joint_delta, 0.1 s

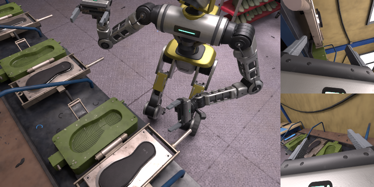R joints 14 46 59 144 -98 87 10, 337 -350 448, 97 24 -7, 24 -97 2, 110. L joints -10 31 -45 114 -108 -29 8, 392 61 96, 89 -42 18, -31 -29 91, 110. Torso joints 269. Camera 898 159 876, -57 -28 -77, -44 90 0

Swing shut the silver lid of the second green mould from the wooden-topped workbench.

R501501500500500500501500 L474491495483506451556500
